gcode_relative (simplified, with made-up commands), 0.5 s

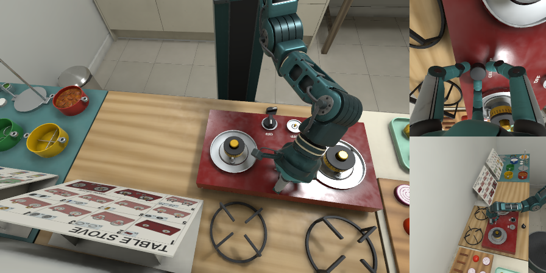R 608 12 76, 0 0 -100, -71 71 0, 35, tips 0 -26 152, 23 13 152, -22 13 152. Base. Camera 788 -173 654, -50 -4 -87, 7 99 -8

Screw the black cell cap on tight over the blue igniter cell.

G91 G1 X-0.3 Y-0.2 Z0.4 A0.0 B0.0 C22.6 S25.7
M100 (thumb) 0.0 6.3 -0.1
M100 (index) -5.0 -2.7 0.7
M100 (middle) 2.4 -2.0 -0.1
